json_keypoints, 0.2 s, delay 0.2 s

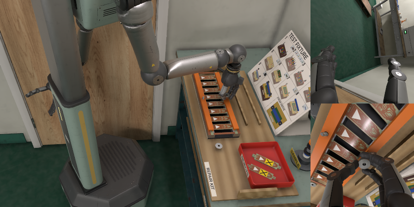R 500 -329 850, 0 -1 -100, 96 27 0, 22, tips 0 -16 144, 23 5 143, 0 24 147, -23 5 143. L -218 254 655, -87 -17 -47, -50 39 77, 126, tips 0 76 145, 23 -74 147, 0 -74 147, -23 -74 147. Base. Camera -353 -1021 1845, 39 58 -71, 85 -53 3
{"right": {"points": [500.2, -328.6, 970.4, 479.6, -335.1, 850.5, 520.1, -323.6, 850.3], "thumb": [0.0, -15.7, 143.6], "index": [23.0, 5.1, 143.1], "middle": [0.0, 24.1, 147.1], "ring": [-23.0, 4.9, 142.9]}, "left": {"points": [-113.9, 274.2, 711.3, -254.2, 282.5, 711.6, -181.7, 225.1, 598.4], "thumb": [0.0, 75.7, 144.9], "index": [23.0, -74.1, 146.5], "middle": [0.0, -74.1, 146.5], "ring": [-23.0, -74.1, 146.5]}, "base": [0.0, 0.0, 0.000]}

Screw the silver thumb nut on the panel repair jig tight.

{"right": {"points": [502.8, -325.3, 970.7, 490.9, -317.4, 850.8, 512.1, -334.8, 850.7], "thumb": [0.0, -6.1, 140.0], "index": [23.0, 7.1, 144.1], "middle": [0.0, 10.9, 143.4], "ring": [-23.0, 6.9, 143.9]}, "left": {"points": [-113.6, 274.0, 711.5, -253.8, 282.3, 711.8, -181.4, 224.9, 598.6]}, "base": [-0.1, 0.0, 0.000]}
